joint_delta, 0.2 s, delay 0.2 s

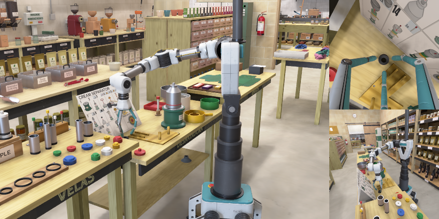R joints 81 10 -99 60 -94 75 -26, 597 49 42, -1 0 -100, -22 -97 0, 55, tips 0 -34 200, 29 17 199, -29 17 200. Torso joints 341. Base. Camera 127 1944 773, 12 -95 -29, -99 -13 0

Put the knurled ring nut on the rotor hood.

R497500498502495492487501t500500500i499500500m500500500 B500500500
